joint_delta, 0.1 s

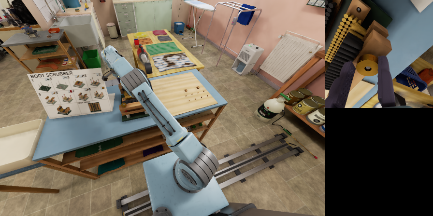R joints -25 62 -18 39 -14 97 29, 720 234 149, 0 0 -100, 71 71 0, 36. Torso joints 484. Base. Head -19 52. Camera 11 160 665, 59 -20 -78, -32 -95 0

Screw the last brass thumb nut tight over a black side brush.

R502502501495498505494503 B500500500
